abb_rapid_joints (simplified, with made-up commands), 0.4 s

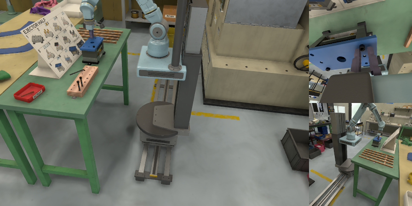R joints 8 28 12 113 -21 46 1, 515 11 947, 0 0 -100, -6 -100 0, 16. Torso joints 514. Base. Camera 18 1475 1597, 2 -78 -63, -100 -7 4
MoveAbsJ [7.6,28.1,11.8,113.4,-20.7,45.7,1.1], v10, fine, tool0;
g_MoveTo 15.5;
Set_torso [514.1];
Set_base [0.0,0.0,0.0];

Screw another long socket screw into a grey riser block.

MoveAbsJ [6.3,29.7,11.4,110.3,-21.4,47.3,1.5], v50, fine, tool0;
Set_base [-0.1,-0.2,0.0];
